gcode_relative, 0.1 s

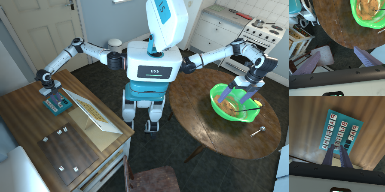R 95 -668 79, 1 1 -100, -84 54 0, 22. L 337 424 430, 0 0 -100, 0 100 0, 128. Base. Camera 805 -179 1003, -64 14 -75, 7 99 12

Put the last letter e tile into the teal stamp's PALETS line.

T1 G91 G1 X-12.2 Y2.9 Z-2.0 A-0.1 B0.0 C-2.3 S9.2
